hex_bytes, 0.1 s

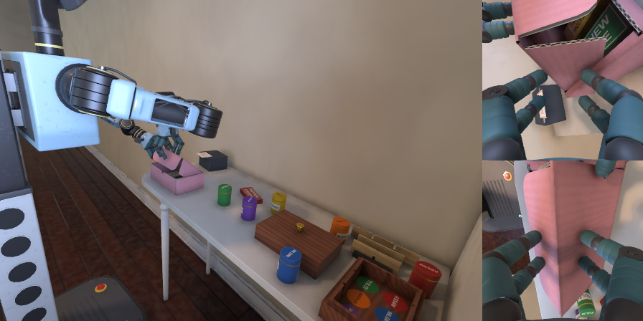R -274 319 948, 6 100 5, 71 -8 70, 42, tips 19 -31 130, 19 27 130, -19 28 130, -19 -30 130. L -319 353 1053, 87 45 -20, -47 88 -9, 37, tips 19 28 131, 19 -25 130, -19 -29 131, -19 29 131. Base. Camera 1217, 3 32 95, 100 -10 0

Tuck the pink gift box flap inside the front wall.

7FD809813762801801AC88008008008008008008007F080B8008008008048007FD8008008009A88008008008007E7808800800800800800800800800800
